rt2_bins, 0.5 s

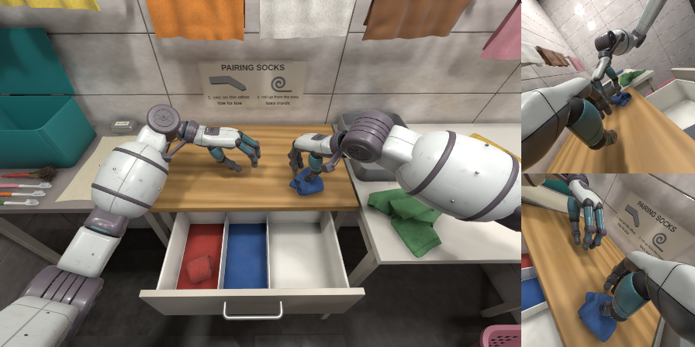R 687 -127 890, 7 5 -100, 83 56 9, 29, tips 21 33 153, 30 83 155, 6 83 155. L 707 47 899, 0 -50 -86, 0 86 -50, 36, tips 21 -30 153, 30 -86 154, 6 -86 154. Base. Head 0 48. Camera 208 0 1409, 67 0 -74, 0 -100 0

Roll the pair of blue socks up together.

0 133 131 132 148 98 127 163 128 126 128 128 129 128 128 130 128 128 128 128 128 128 128 178 128 128 128 128 128 128 128 128 128 128 128 128 128 128
